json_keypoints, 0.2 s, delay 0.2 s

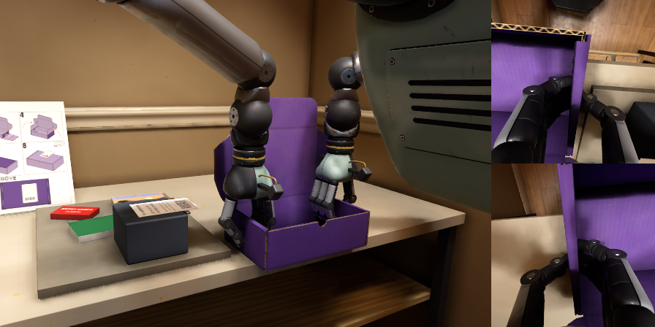R 556 -187 34, 0 1 -100, -8 100 1, 3, tips 0 -9 142, 23 12 146, 0 12 146, -23 12 146. L 518 52 35, 5 0 -100, -8 100 0, 3, tips 0 12 144, 23 -9 146, 0 -9 147, -23 -9 147. Base. Camera -108 340 321, 89 -41 -20, -41 -91 2
{"right": {"points": [556.1, -188.3, 153.8, 556.9, -198.5, 33.7, 554.9, -175.2, 34.0], "thumb": [0.0, -9.1, 141.8], "index": [23.0, 12.1, 145.8], "middle": [0.0, 12.0, 145.7], "ring": [-23.0, 11.9, 145.6]}, "left": {"points": [512.3, 51.4, 154.5, 516.8, 63.2, 34.6, 518.6, 40.2, 34.6], "thumb": [0.0, 12.0, 144.4], "index": [23.0, -8.9, 146.3], "middle": [0.0, -8.8, 146.6], "ring": [-23.0, -8.8, 146.6]}, "base": [0.0, 0.0, 0.000]}

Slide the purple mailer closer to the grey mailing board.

{"right": {"points": [554.3, -188.4, 151.4, 554.5, -197.5, 31.3, 552.9, -177.5, 31.5], "thumb": [0.0, 13.2, 129.2], "index": [23.0, -1.7, 140.2], "middle": [0.0, -1.9, 140.1], "ring": [-23.0, -2.0, 140.0]}, "left": {"points": [511.3, 51.0, 155.1, 515.7, 61.6, 35.2, 517.4, 41.6, 35.2], "thumb": [0.0, -17.5, 126.1], "index": [23.0, 6.3, 138.9], "middle": [0.0, 9.2, 137.6], "ring": [-23.0, 8.4, 138.8]}, "base": [3.7, 0.0, 0.002]}
